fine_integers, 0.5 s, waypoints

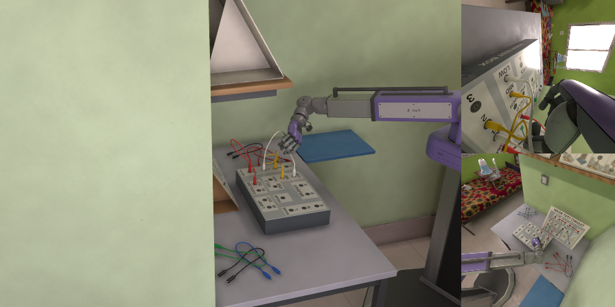R 501 -513 958, 70 -28 -65, 37 93 0, 10, tips 18 27 103, 18 68 105, 6 36 87, -9 31 79, -18 32 70. Base. Camera 1762 848 1928, -53 -71 -47, -80 60 0
50085,-51338,95817,4381,22469,-1961,972,1768,2730,10347,1800,6760,10475,626,3644,8657,-889,3104,7850,-1828,3249,6984,0,0,0

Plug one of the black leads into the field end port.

54524,-42082,97537,5753,23912,-2000,920,1769,2827,10346,1795,6775,10472,623,3647,8669,-908,3117,7759,-1791,3255,6960,7,3,2
